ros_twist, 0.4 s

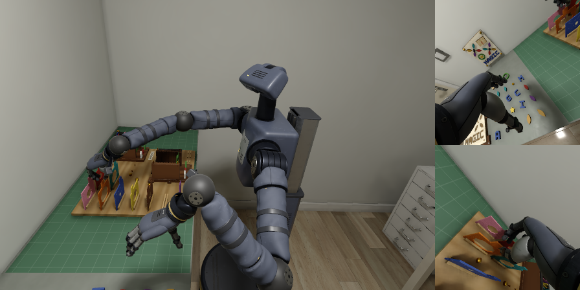R 714 43 154, 4 -34 -94, 100 1 3, 14, tips 15 33 124, 24 61 125, 7 61 125, -10 41 66, -21 40 59. L 407 456 245, 0 0 -100, -100 0 0, 96, tips 15 12 123, 21 -106 124, 4 -106 125, -13 -107 122, -28 -104 102. Base. Camera 306 902 784, -7 -88 -46, -100 4 7

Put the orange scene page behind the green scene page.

right_twist: {linear: {x: 0.004, y: -0.001, z: -0.005}, angular: {x: 0.00, y: 0.00, z: 0.00}}
right_gripper: {position: 0.013}
right_thumb: {thumb_x: 0.000, thumb_y: 0.000, thumb_z: 0.000}
right_index: {index_x: 0.000, index_y: 0.000, index_z: 0.000}
right_middle: {middle_x: 0.000, middle_y: 0.000, middle_z: 0.000}
right_ring: {ring_x: 0.000, ring_y: 0.000, ring_z: 0.000}
right_little: {little_x: 0.000, little_y: 0.000, little_z: 0.000}
left_twist: {linear: {x: 0.000, y: 0.000, z: 0.000}, angular: {x: 0.00, y: 0.00, z: 0.00}}
left_gripper: {position: 0.096}
left_thumb: {thumb_x: 0.000, thumb_y: 0.000, thumb_z: 0.000}
left_index: {index_x: 0.000, index_y: 0.000, index_z: 0.000}
left_middle: {middle_x: 0.000, middle_y: 0.000, middle_z: 0.000}
left_ring: {ring_x: 0.000, ring_y: 0.000, ring_z: 0.000}
left_little: {little_x: 0.000, little_y: 0.000, little_z: 0.000}
cmd_vel: {linear: {x: 0.000, y: 0.000}, angular: {z: 0.000}}
